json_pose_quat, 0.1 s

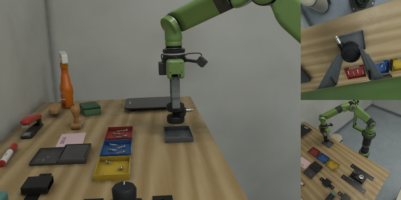R 408 -294 997, 0 0 -100, 0 100 0, 50. Camera 492 775 1269, -1 -97 -23, -100 2 -4
{"arm": {"position": [0.408, -0.294, 0.997], "rotation": [0.000, 0.000, 1.000, 0.000], "gripper": 0.050}}

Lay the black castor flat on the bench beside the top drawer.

{"arm": {"position": [0.409, -0.289, 0.998], "gripper": 0.041}}
